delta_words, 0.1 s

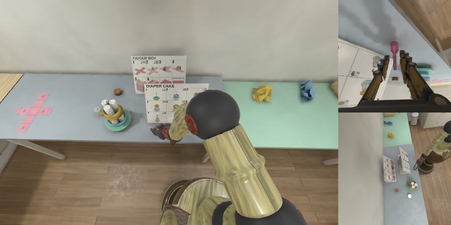R -89 861 394, -44 77 45, -71 0 -70, 29. Base. Camera 1781, 0 85 52, 100 0 0

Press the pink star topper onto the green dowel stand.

R right 0 close 29
